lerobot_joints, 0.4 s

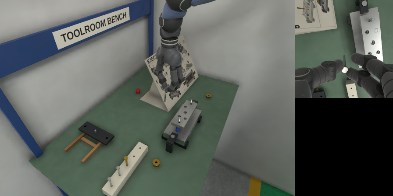R joints 133 36 -129 105 -70 30 -21, 754 -255 225, -1 0 -100, -99 11 1, 7, tips 0 -11 175, 15 23 178, -15 15 176. Torso joints 633. Base. Camera 419 265 655, 50 -59 -63, -77 -64 -1
{"j1.pos": 132.6, "j2.pos": 35.6, "j3.pos": -129.0, "j4.pos": 105.0, "j5.pos": -70.5, "j6.pos": 29.6, "j7.pos": -20.9, "grip.pos": 5, "thumb_x.pos": 0.0, "thumb_y.pos": -11.0, "thumb_z.pos": 175.0, "index_x.pos": 15.2, "index_y.pos": 22.5, "index_z.pos": 178.2, "middle_x.pos": -15.2, "middle_y.pos": 14.5, "middle_z.pos": 175.9, "t1.pos": 633.1, "forward.pos": 0.0, "left.pos": 0.0, "turn_left.pos": 0.0}

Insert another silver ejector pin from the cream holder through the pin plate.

{"j1.pos": 134.1, "j2.pos": 38.5, "j3.pos": -129.4, "j4.pos": 108.3, "j5.pos": -71.7, "j6.pos": 29.0, "j7.pos": -21.1, "grip.pos": 0, "thumb_x.pos": 0.0, "thumb_y.pos": -6.0, "thumb_z.pos": 172.9, "index_x.pos": 15.2, "index_y.pos": 22.9, "index_z.pos": 178.3, "middle_x.pos": -15.2, "middle_y.pos": 6.9, "middle_z.pos": 172.7, "t1.pos": 633.1, "forward.pos": -0.1, "left.pos": -0.1, "turn_left.pos": 0.0}
